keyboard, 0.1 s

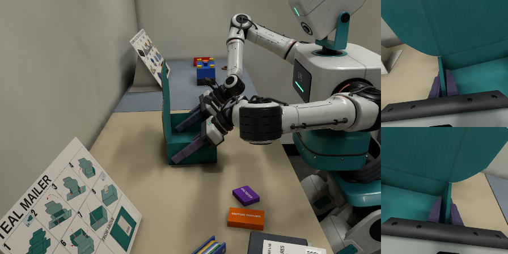R -69 530 1159, -81 59 1, -5 -9 99, 20. L -71 533 926, -80 60 -3, 3 9 100, 11. Base. Camera 1358, -2 42 91, 100 5 0

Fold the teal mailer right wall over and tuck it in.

R> a1 w1 i1 x3 L> x4
